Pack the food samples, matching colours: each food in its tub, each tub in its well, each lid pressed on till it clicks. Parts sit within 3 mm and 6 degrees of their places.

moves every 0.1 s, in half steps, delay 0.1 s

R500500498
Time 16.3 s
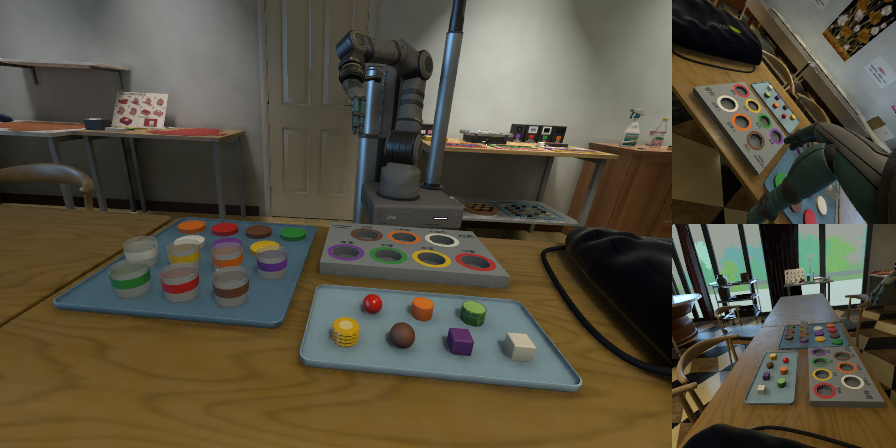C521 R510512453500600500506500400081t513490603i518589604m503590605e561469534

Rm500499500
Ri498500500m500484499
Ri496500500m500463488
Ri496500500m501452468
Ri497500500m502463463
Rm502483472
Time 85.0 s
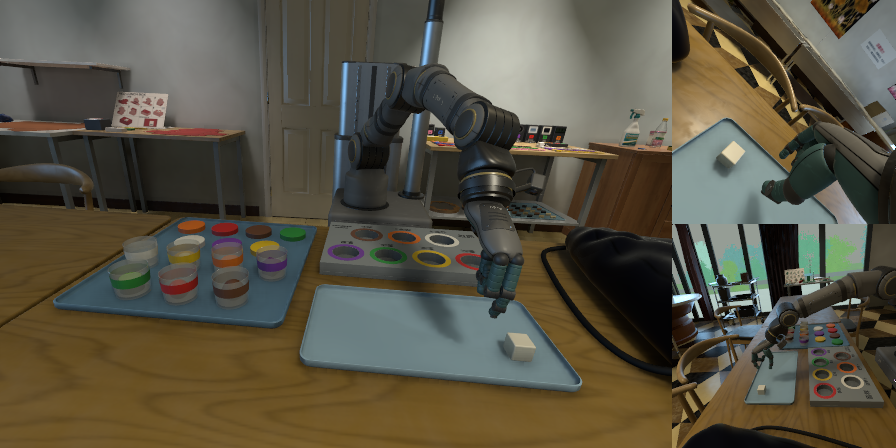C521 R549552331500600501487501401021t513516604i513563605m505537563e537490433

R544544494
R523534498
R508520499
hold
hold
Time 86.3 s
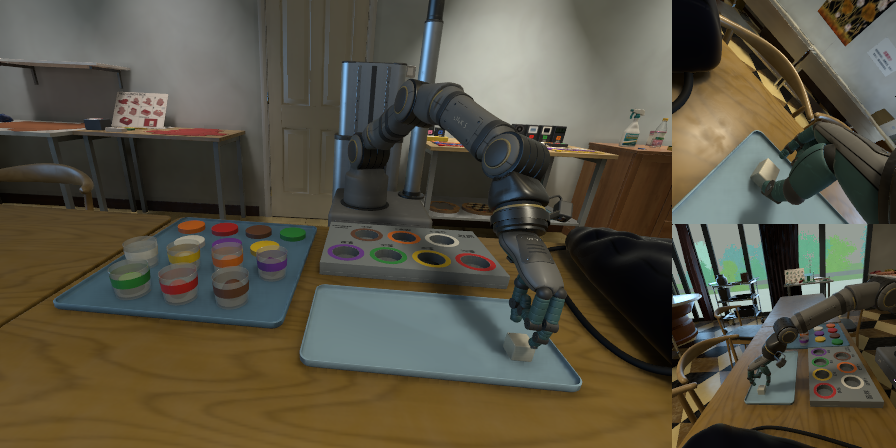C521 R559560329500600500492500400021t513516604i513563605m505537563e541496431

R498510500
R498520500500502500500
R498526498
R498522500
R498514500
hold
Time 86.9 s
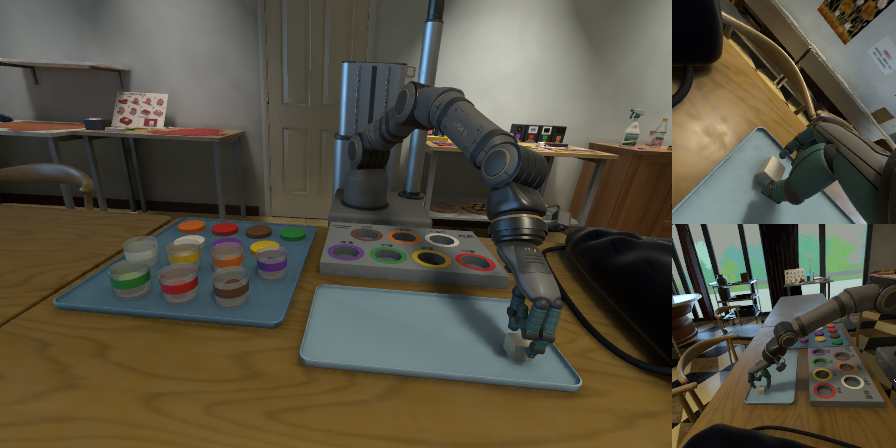C521 R559563329500600500491500400021t513516604i513563605m505537563e541498430

hold
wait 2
Rt500505500i500496500
hold
Rt500505500i500496500
Rt500504500i500496500
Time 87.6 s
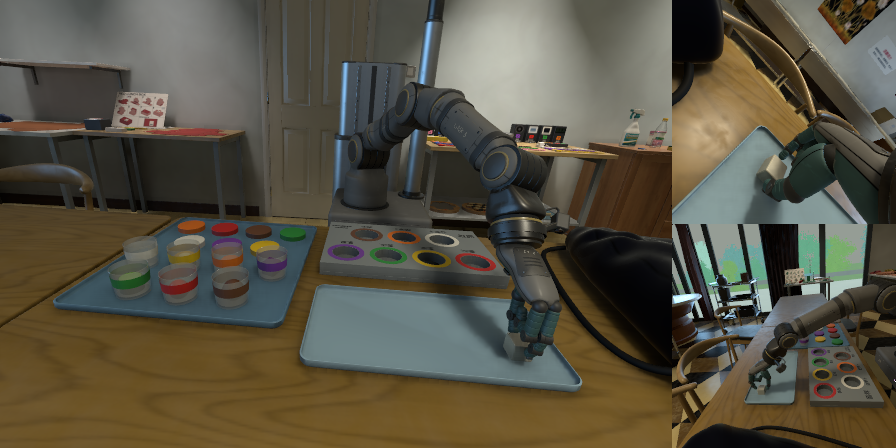C521 R559564329500600500491500400017t513519605i513561605m505537563e541498430

Rt500504500i500496500
Rt500504500i500496500
Rt500502499i500498499
Rt501506498i501494498m500500498
Rt501509498i501491498m500500497
hold
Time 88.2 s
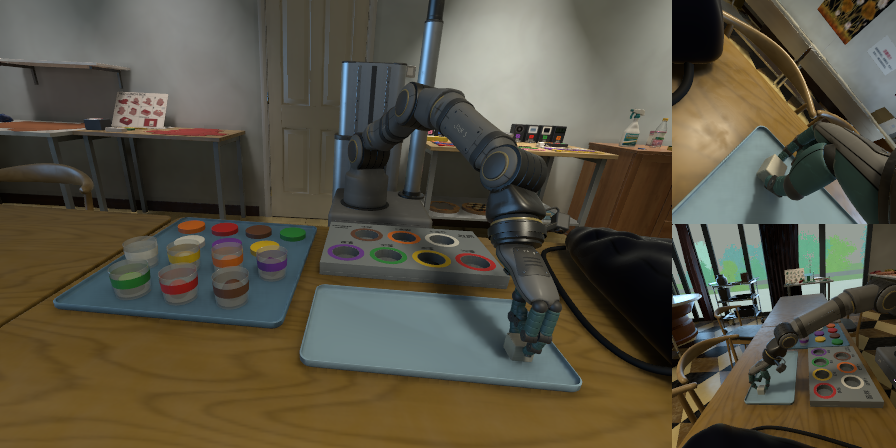C521 R559564329500600500491500400012t513522604i513558605m505537562e541498430

R498494500m500500497
R498484500m500500497
R491466503500502500500
R479444506500504500500t500509498m500500497
R455430514500506500500
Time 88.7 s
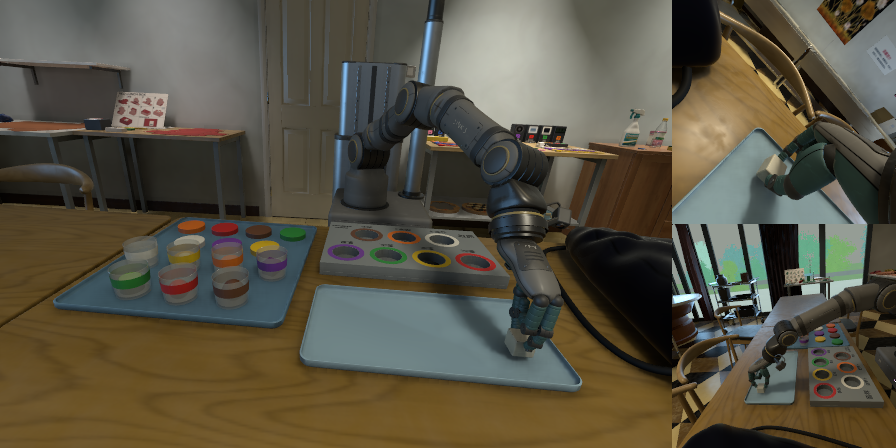C521 R558561329500600500491500400011t513523604i513557605m505537557e541497430

R423424523500510500500
R396434534502514500500i501491498m500500498
R377448539502518500500
R366464543502518500500
R362478544500520500500t501508498m500501498
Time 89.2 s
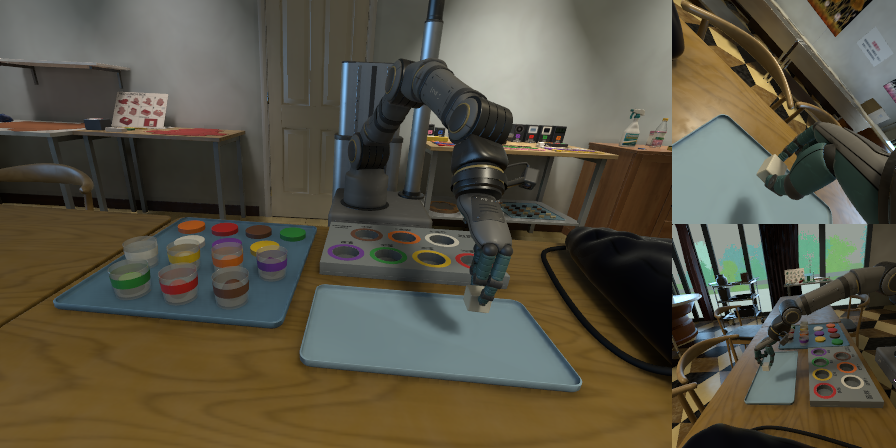C521 R542549334500600500483500402011t512523604i513557605m505537554e536487436

R360488546500520500500
R358494545500520500500
R358498545502520500500
R358498544500520500500
R360500544500520500500
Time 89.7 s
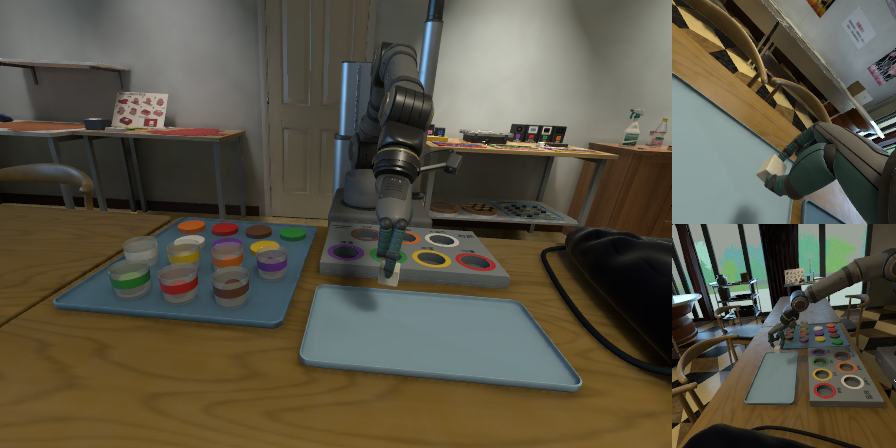C521 R515547344500600500470500405012t513523604i513557605m505538553e527478444

R360500544500520500500
R358500545502520500500
R358498545502520500500
R358498545500518500500
R360500546500518500500
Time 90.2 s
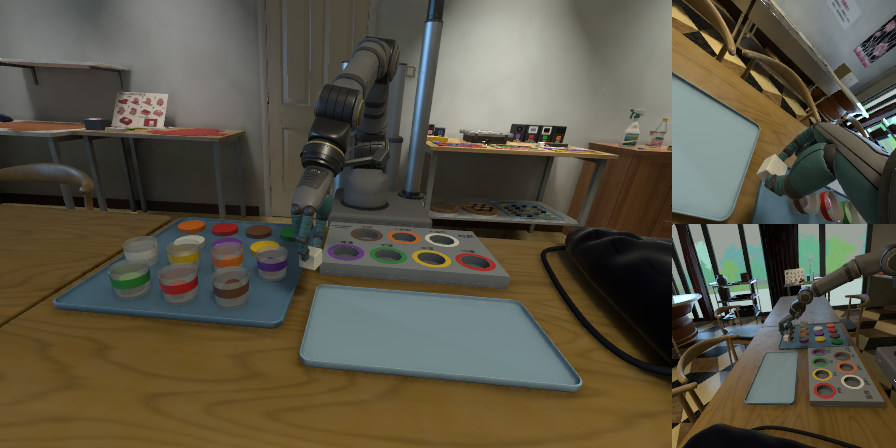C521 R488547353500600500457500410012t513523604i513557605m505538553e519475448

R358500544500520500500
R360500544500520500500
R360500544500520500500
R360500546500520500500
R358500545500520500500
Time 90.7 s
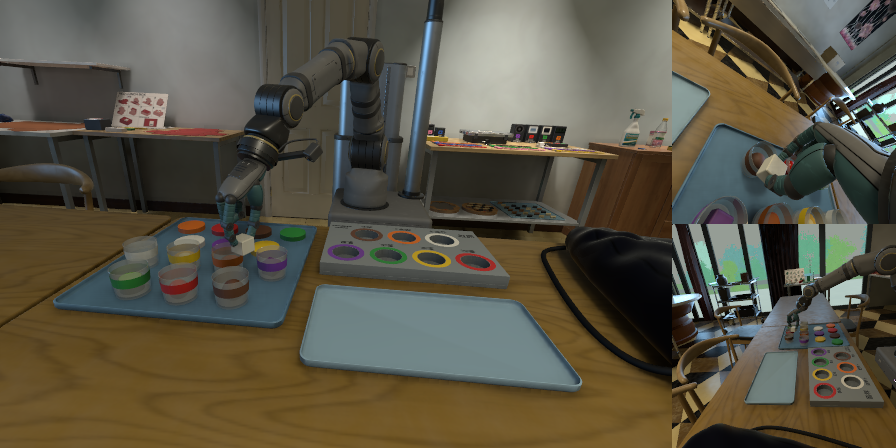C521 R461547362500600500446500416012t513523604i513557605m505538553e511475450

R358500545500520502500
R358500544500520502500
R360498544500520502500
R362500542500518500500
R369502541500518500500
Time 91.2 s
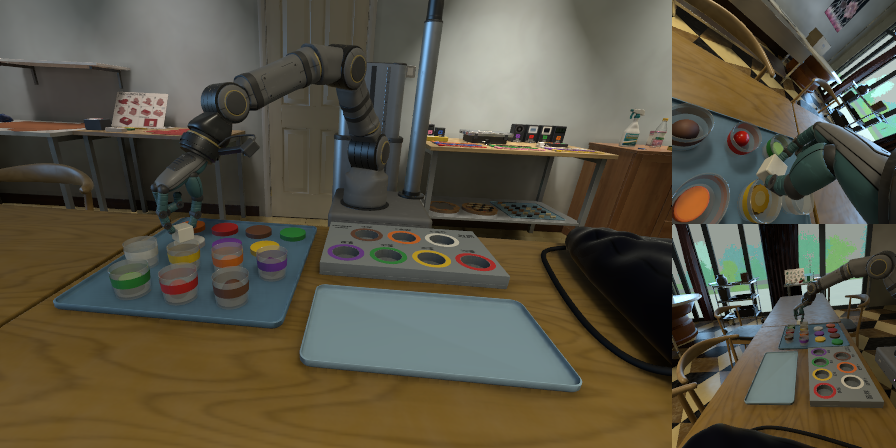C521 R433547371500600500435500424012t513523604i513557605m505538553e500479449

R383508538500516500500
R405516532500514500500
R431522522
R459524513500506502500
R479520506
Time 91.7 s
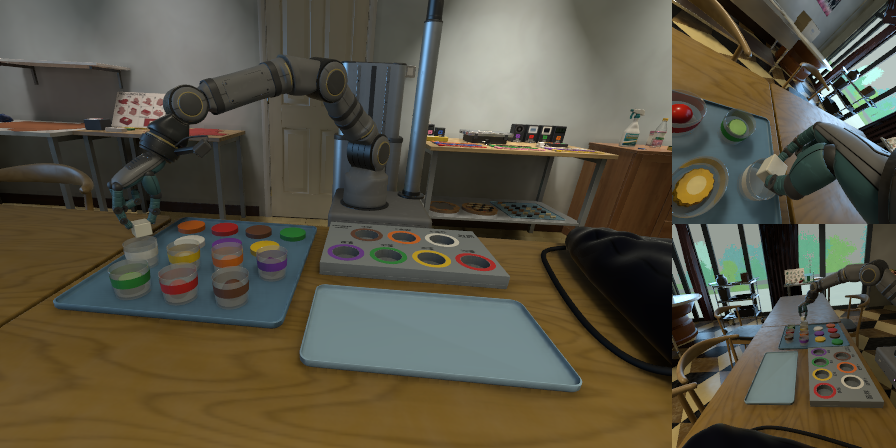C521 R413549378501600500428500430012t513523604i513557605m505538553e490486447

R491512503
hold
R500502500500500500500
hold
hold
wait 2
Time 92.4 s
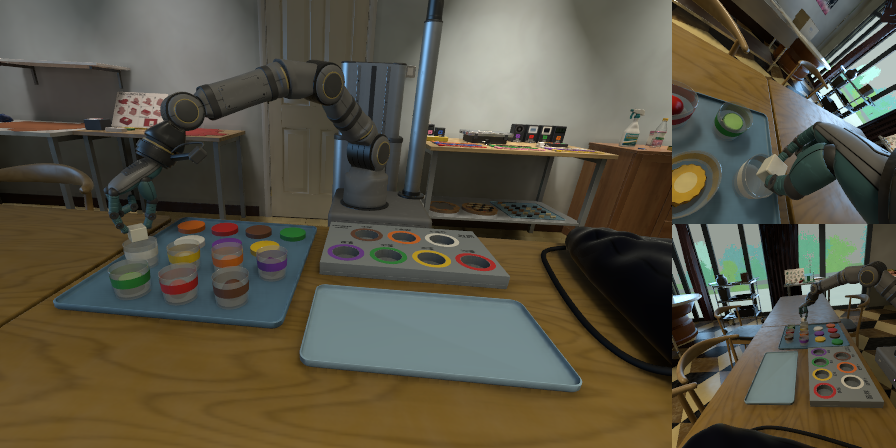C521 R412551378500600500428500431012t513523604i513557605m505538552e488487447

R502500498
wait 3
R500512500
R500522498
R500526498
R500522498
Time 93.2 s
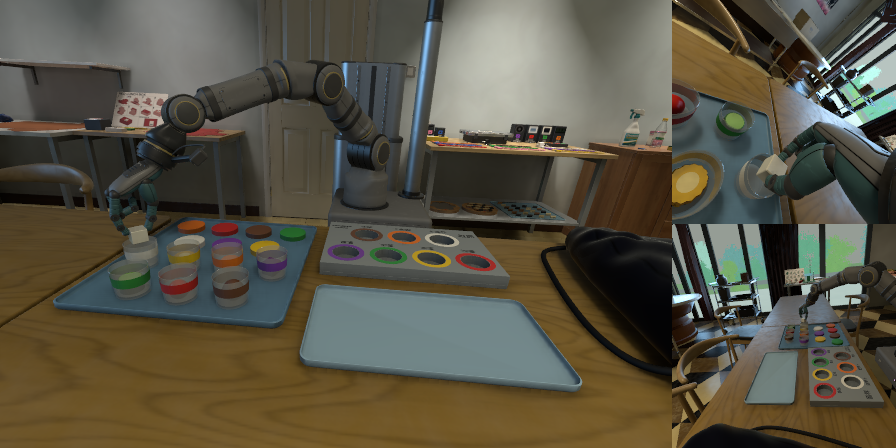C521 R412553378500600500428500431012t513523604i513557605m505538553e488488447

hold
hold
hold
hold
hold
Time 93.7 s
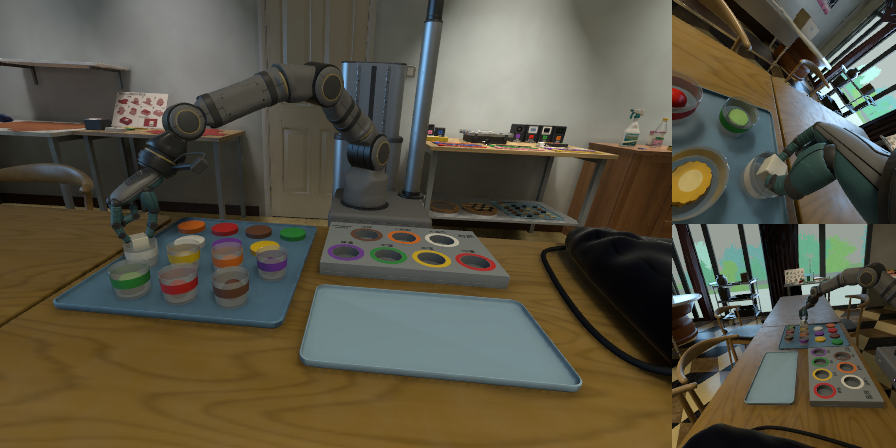C521 R412556378500600500428500431012t513523604i513557605m505538553e488489446

Rt499492500i499503500
hold
Rt499492500
R500500500t499492500i500503500
Rt499493500i501503500
Rt500496500
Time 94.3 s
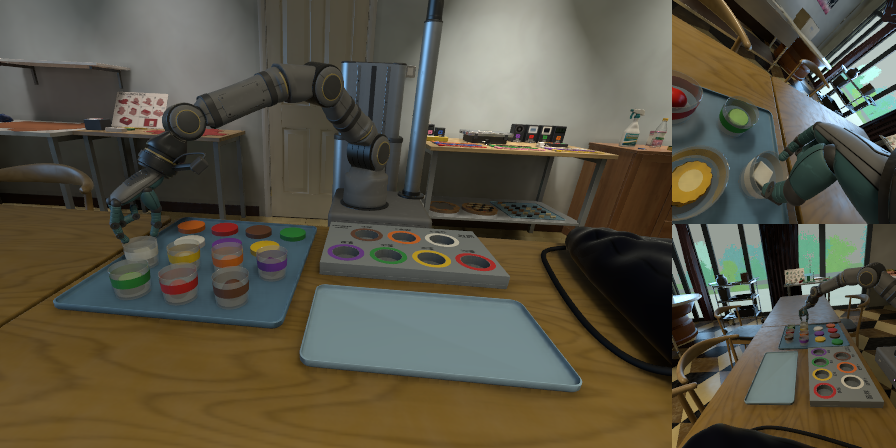C521 R412556378500600500428500431023t511513605i512560605m505538553e488489446

Rt500499500i502503500
Ri501503500
Ri502503500
Ri502503500
Ri502503500
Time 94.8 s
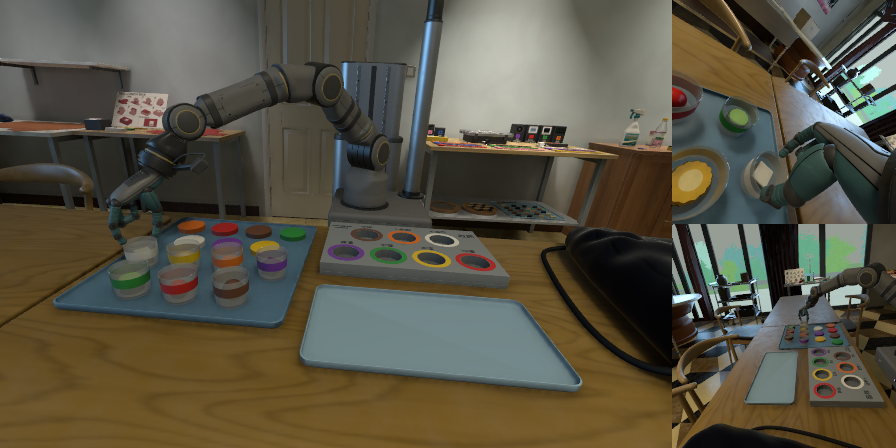C521 R412556378500600500428500431028t511511605i515565605m505538552e487489446

Ri502502500
Ri502501500
hold
R500498500
R500488500
R500478500
R500474500
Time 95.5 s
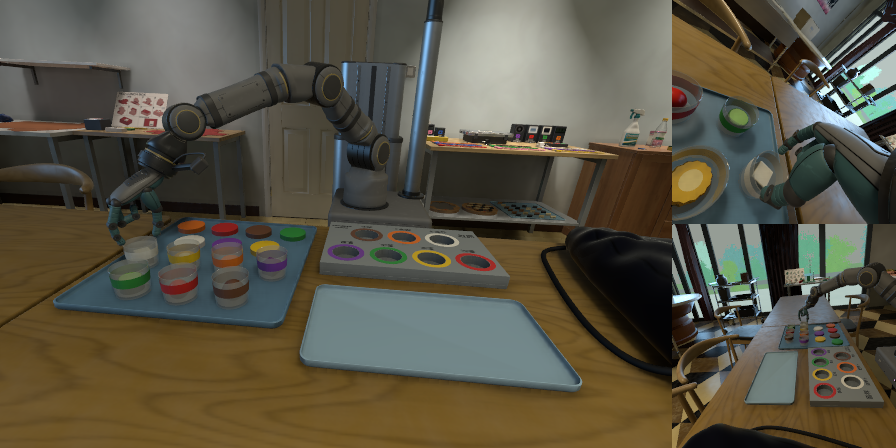C521 R412556378500600500428500431029t511511605i518567605m505538552e488488446

R500476500
hold
R500490500
hold
hold
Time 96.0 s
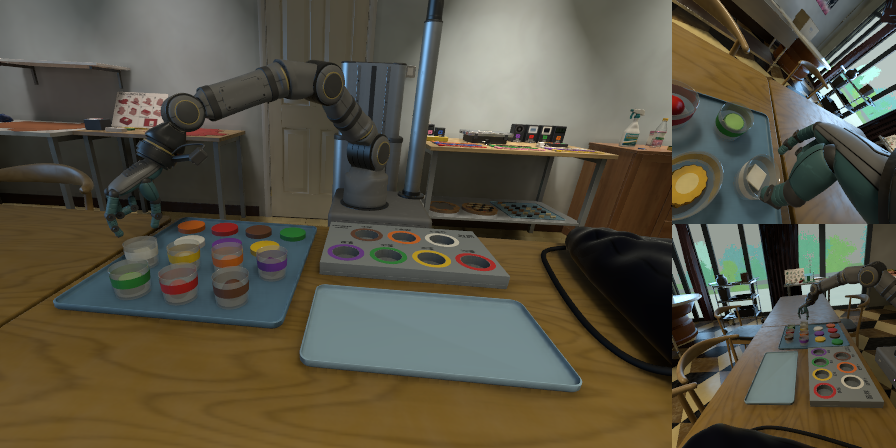C521 R412552378500600500428500431029t511511605i518567605m505538552e488488447

hold
Ri500501500
Rt500498500i500504500m500499503
Rt501492501i501508501m499498518
Rt502487500i502516500m499513542
Rt502483499i502516499m500540548
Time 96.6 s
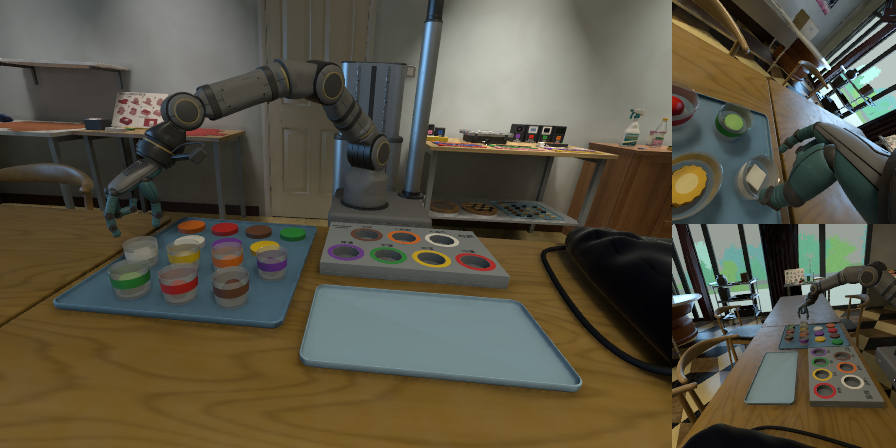C521 R412551378500600500428500431035t511506605i518573606m505535563e488488447

Rt501486499m501554535
Rt500490498m501543513
Ri500502500m501520501
Ri500502500m500507499
Rt500499500i500502500
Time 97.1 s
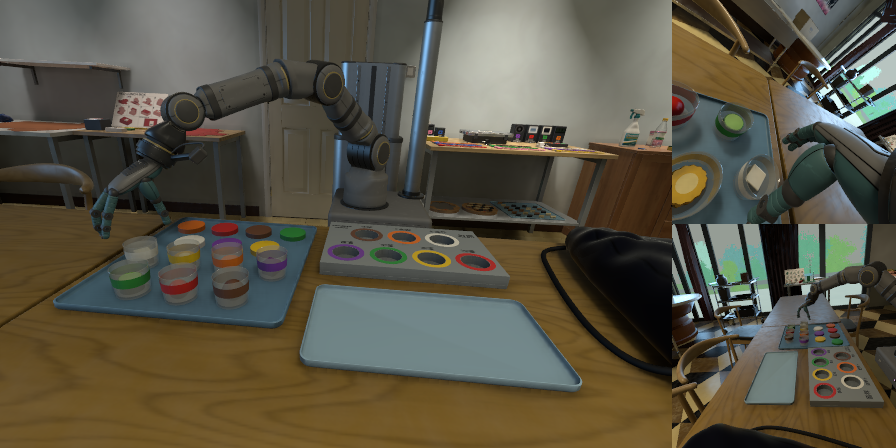C521 R412551378500600500428500431081t512490603i520588605m505587606e488488447

Rm500502500 B498497500
B493488500
B486474500
B479461500
B475453500
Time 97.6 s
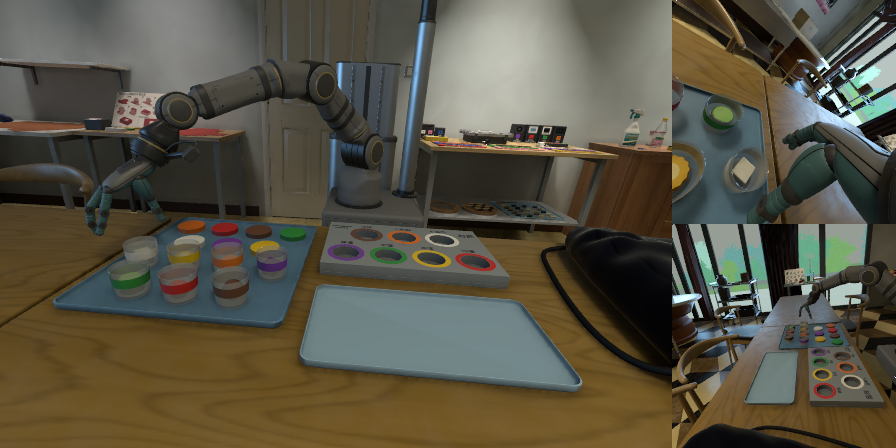C521 R405551382500600500428500431081t513489603i520587605m505589605e483488450

B474452500
B476456500
R502500498 B481465499
B488478499
R505500497502500500500
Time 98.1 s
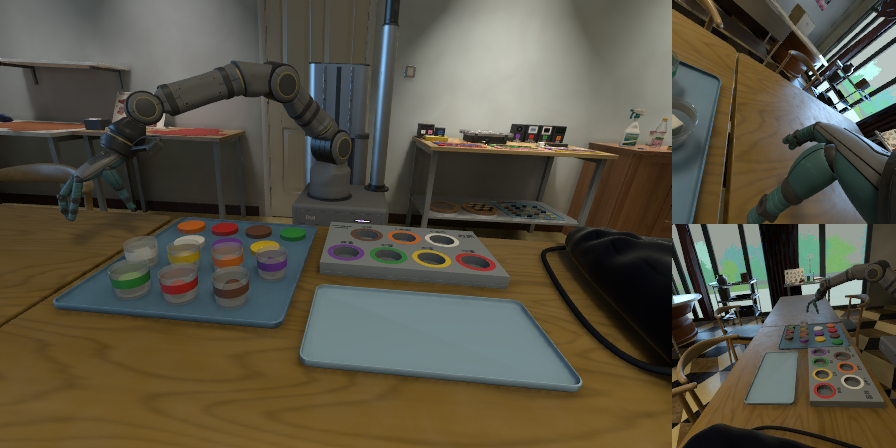C521 R383552397500600500428500431081t512489603i520587605m505589605e461488464

hold
hold
hold
hold
hold
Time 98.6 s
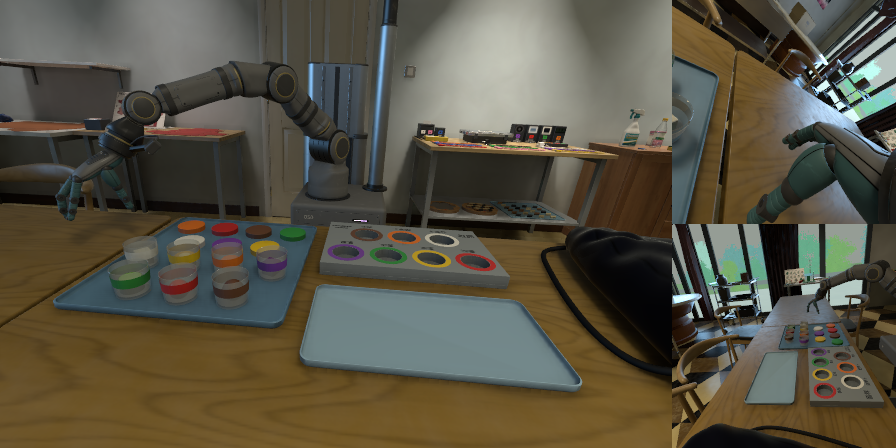C521 R383552397500600501428500431081t513489603i520587605m505589605e459488465

R507494495500498500500t500501500i500499500m500499499
R518490489500496500500t500505502i500495501m500495500
R539488477500490500500i500496500
R562492462500484500500t500506501i501499499m500494500
R585496448500478500500
R600498439500474500500i501503498
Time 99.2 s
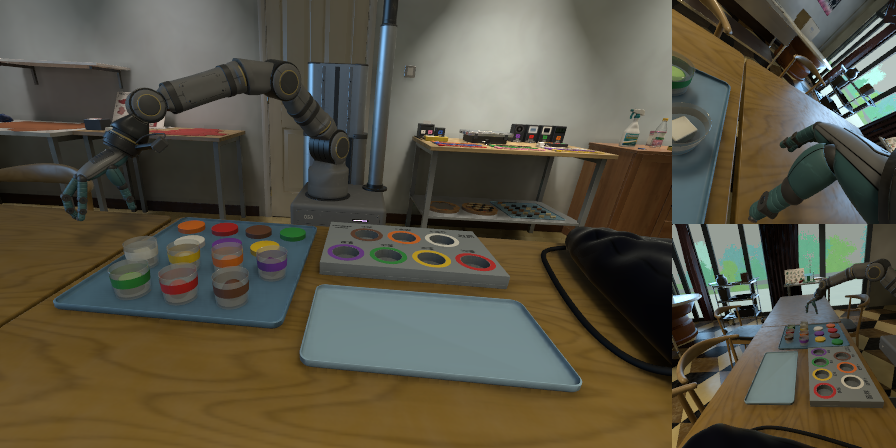C521 R389550393500600501432500427074t513495605i520580607m505583605e461486465

R607500436500474500500i500506498
R603504437500474500500t500504501i500505499m500497501
R587510445500478500500t500501500i500506498m500499500
R569520458500482500500i500501499
R546522472t500498499i500500499m500501500
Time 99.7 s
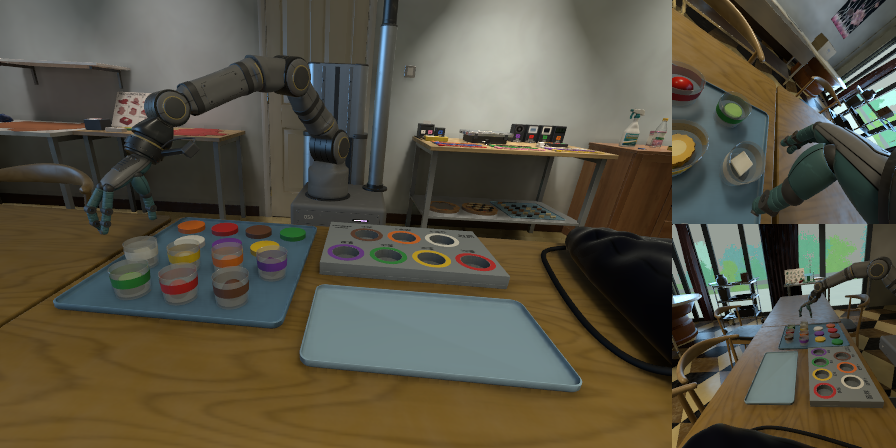C521 R408551381499600500445500417071t513499605i520583606m505581605e467484463

R525522484i500500499
R511514494500496498500t500499500i500503498
Ri500503498
Rt500502501i500508498
Rt500507501i500505499m500497500
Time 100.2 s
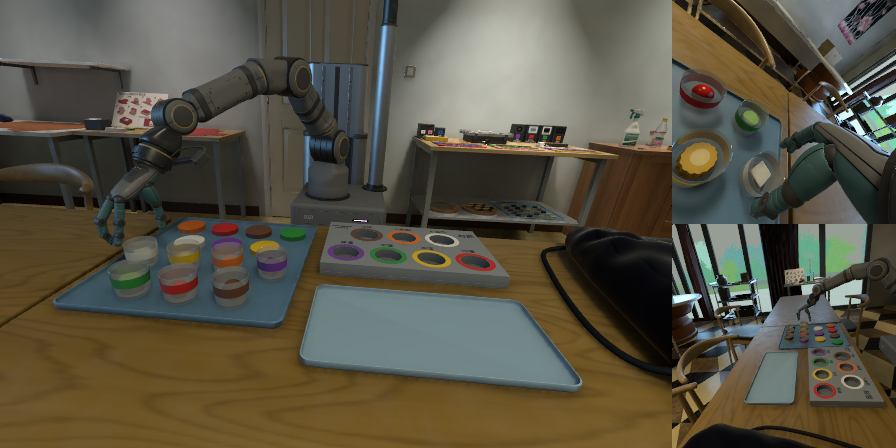C521 R412554378500600501448501414071t513497605i519579607m505582605e468485462

Rt500511501i500502500m500495500
R500500500
R500502498t500497499i501501499m500498500
R500512498498500502500t500499499i501497499m500494500
R498524498t500505499i501492499m500489500
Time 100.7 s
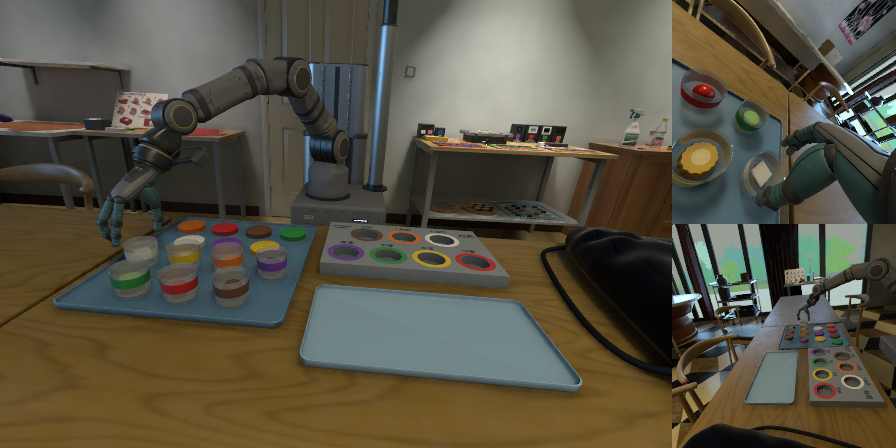C521 R412555378500600501448501414063t513504605i520583606m505577605e468485462

R498538498t500509500i500490500
R498544498t500503500i500489500m500495500
R500540500t500499500i500491500m501500500
R500538500t500503500i500502500m500497500
Rt500508499i500503500m500496499
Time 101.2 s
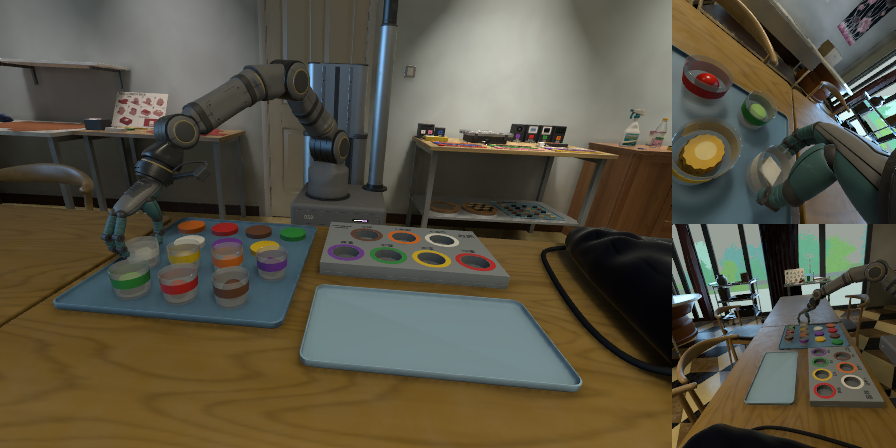C521 R412561378500600500448500414049t513507605i520569606m505569606e467486461

Rt500510499i499502500m500495499
Rt500511499i499497500m500493499
Rt500510499i500496500m500492499
Rt500510499i500496499m500491498
Rt500511499
Ri500497500
Rm500491499
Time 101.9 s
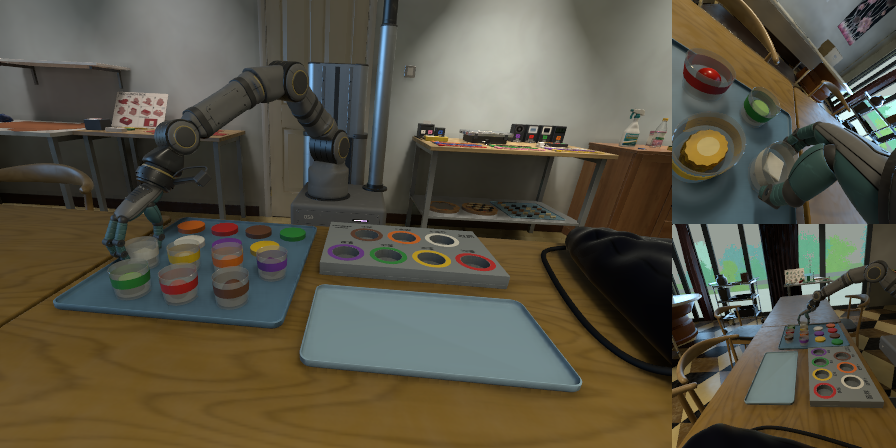C521 R412563378499600500448499414045t513511604i520569606m505567605e467487461

hold
R500500500
R500492500
R500478500
R500452498
R504426499
R531416506500496500500
R563420513500492500500
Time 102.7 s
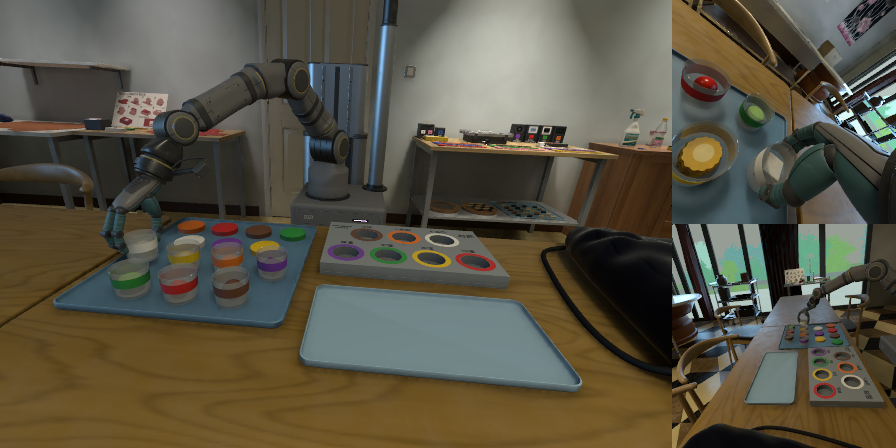C521 R412557378500600500448500414045t513510604i520569606m506567606e468485462

R598444522500486500500
R621468528500484500500
R637488531500482498500
R643496532500480498500
R645498532502480498500
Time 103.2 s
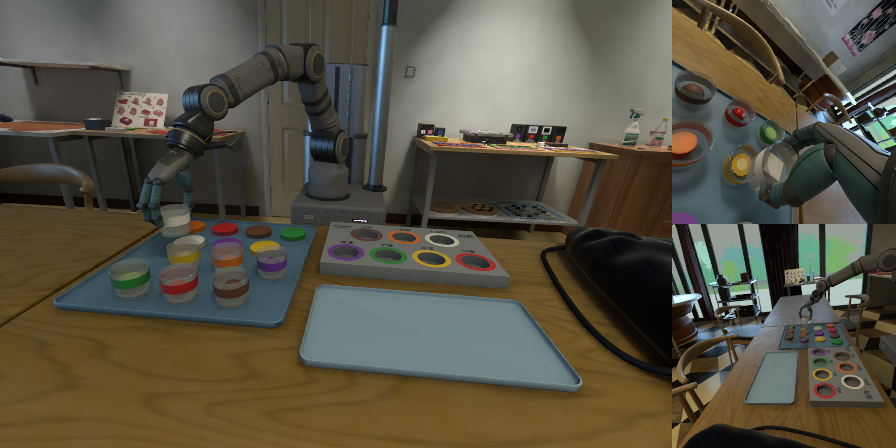C521 R430547381499600499455499411045t513510604i520569606m506567606e477475470

R645500532502478500500
R645500532502480500500
R645500532500480500500
R645500532500480498500
R645500532500480498500
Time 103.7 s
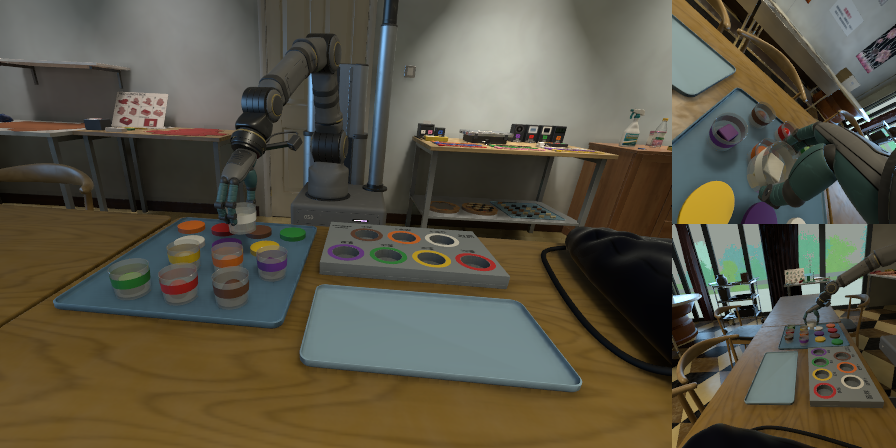C521 R458547387499600500468499405045t513510604i520569606m506567606e487468481

R645500532502480498500
R645500532502480500500
R645500532500480500500
R645500532500480500500
R645500532500480498500
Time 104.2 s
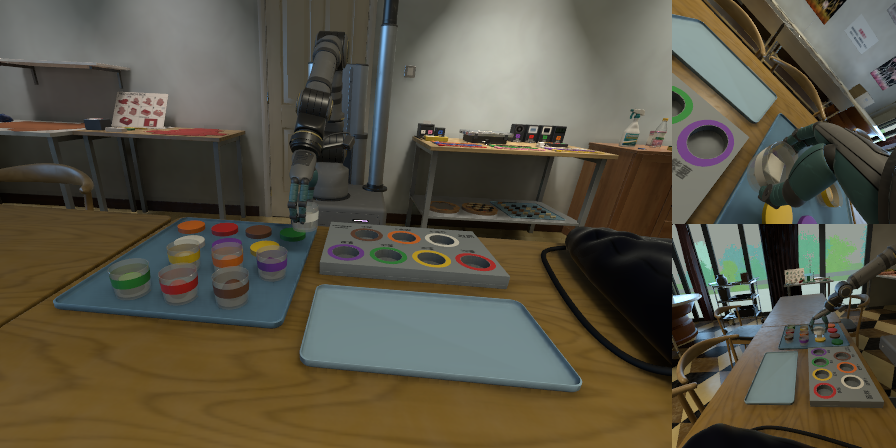C521 R487547393499600500481500402045t513510604i520569606m506567606e493465489

R645500532500480498500
R643500532500480498500
R643500532500478500500
R645500532500478500500
R645500532500480500500
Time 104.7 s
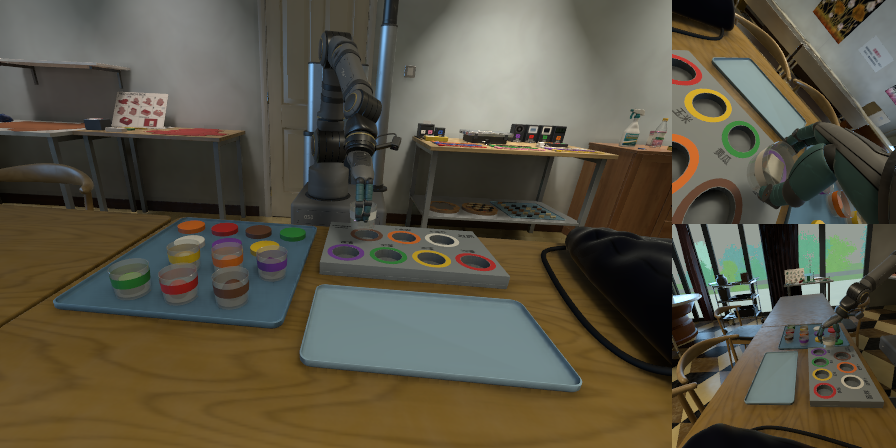C521 R515547398500600499494499400045t513510604i520569606m506567606e496465493

R645500532500480498500
R643502532500480498500
R637510531500480498500
R627520529500482500500
R602532522500486500500
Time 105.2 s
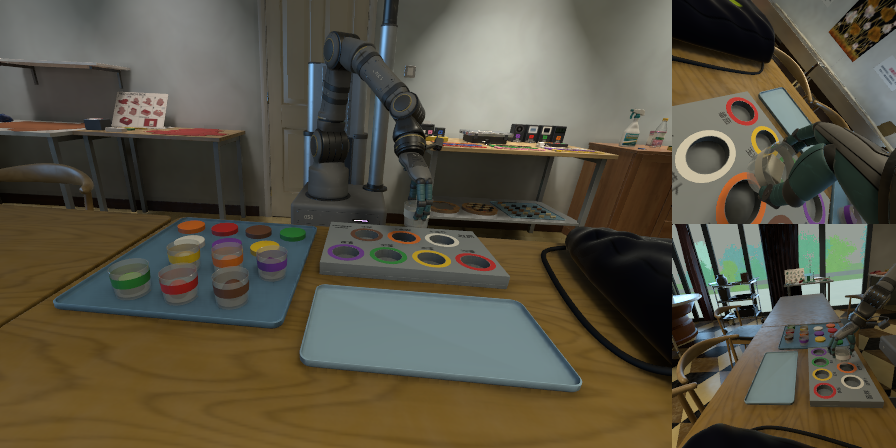C521 R543548404500600499508499400045t513510604i520569606m506567606e500466489

R576542518500490500500
R545540510500494498500
R522532504
R508518501
hold
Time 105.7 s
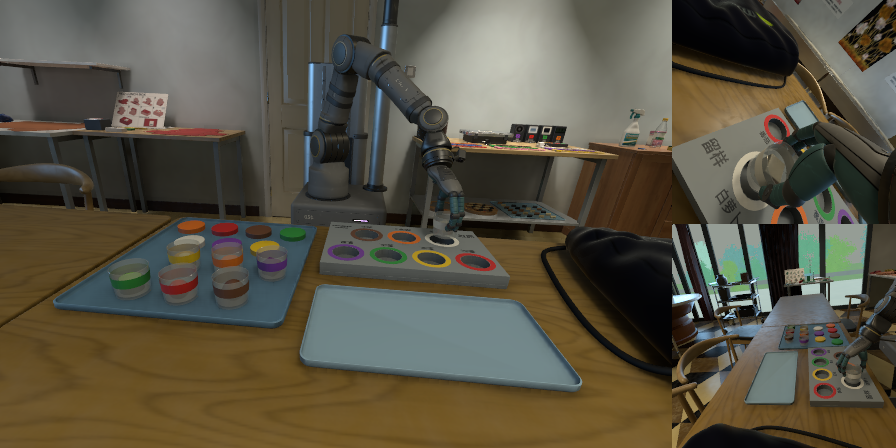C521 R558554407500600500515500401045t513510604i520569606m506567606e506468483

hold
hold
R498500500
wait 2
R494504499499498504500
R492508501499498508500
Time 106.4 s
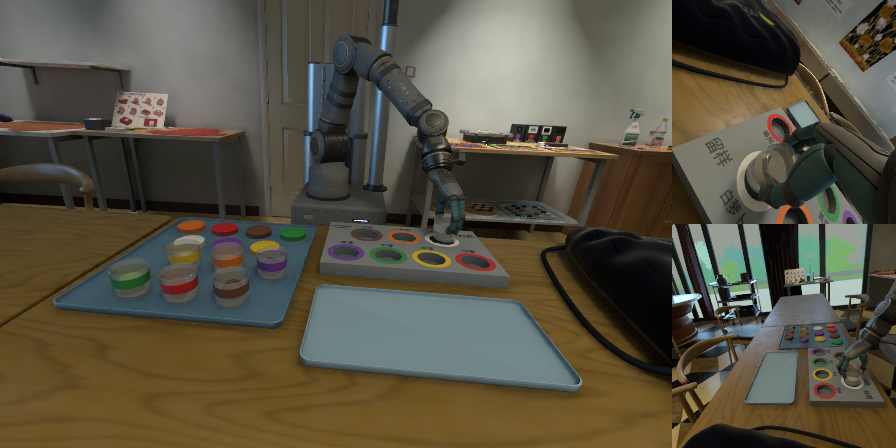C521 R558556407500600500515500401045t513510604i520569606m506567606e507469483

hold
R494506499
R496516499
R498528500
R498532500
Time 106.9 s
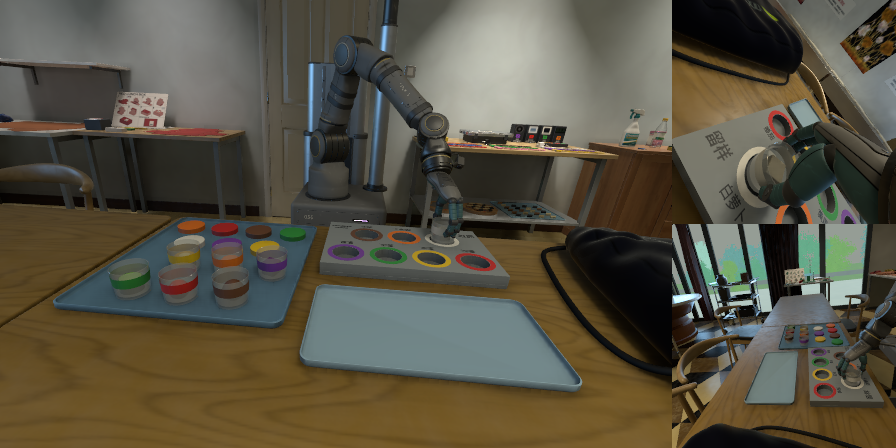C521 R557558407496600499516500401045t513510604i520569606m506567606e507469482

R498528500
hold
R498508500
hold
hold
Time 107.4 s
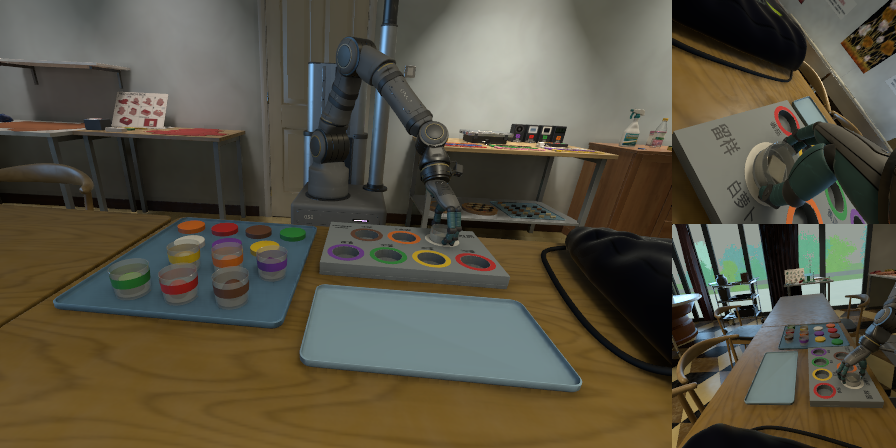C521 R557562407497600499516499401045t513510604i520569606m506567606e509470481

hold
R498500500
R498498500500502500500
R498496500500510500500
R498498500500518500500
R498498500500526498500
R498498500500528498500
R500498500498530498500
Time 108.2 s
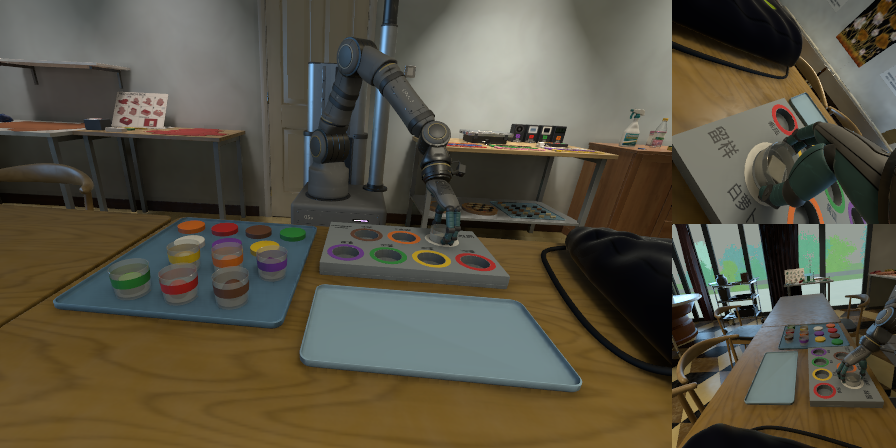C521 R557562407496600499509499400045t513510604i520569606m506567606e510470481

R500498500498530500500
R500498500498530500500
R500498500500530500500
R500500500500530498500
R500498500500528498500
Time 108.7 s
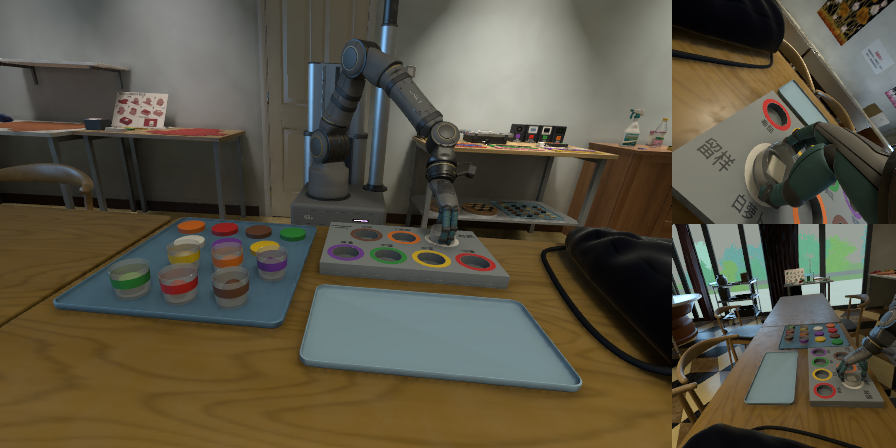C521 R557562407497600499488499401045t513510604i520569606m506567606e512471480

R498502500500520498500
R498504500
hold
hold
hold
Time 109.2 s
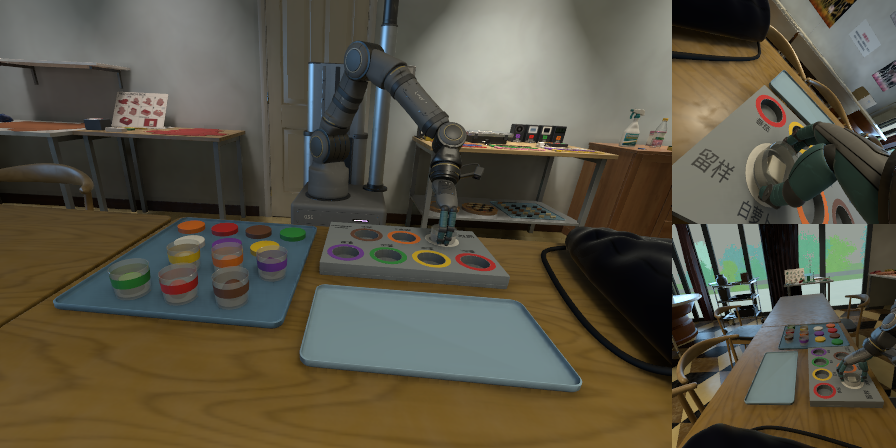C521 R558562407498600500476499403045t513510604i520569606m506567606e514472479

Rt501508500i499498500m500493499
R498502500500498500500t500503500i500499500m500498500
R498502500500496500500t500499500i500501500m500501500
R498500500500494500500t500499500i500502500m500501500
R498490500t500498500i500502500m500502500
R498472500t500498500i500503500m500502500
R498446500t500494500i500506500m500507500
